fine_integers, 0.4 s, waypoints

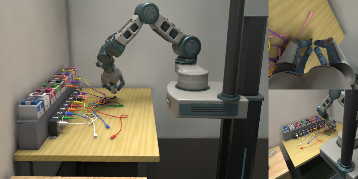R 444 -233 63, -8 -58 -81, -99 -2 11, 16, tips 0 -18 158, 17 0 157, 0 17 157, -17 0 157. Base. Camera 267 1257 479, 5 -96 -27, -100 -5 0
44434,-23304,6314,18807,-17870,4807,1586,0,-1751,15761,1738,0,15732,0,1735,15730,-1710,0,15716,0,0,0

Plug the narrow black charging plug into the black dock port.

43315,-24367,3295,18094,-16944,5546,1599,0,-1758,15759,1748,0,15728,0,1793,15727,-1722,0,15713,-4,0,1
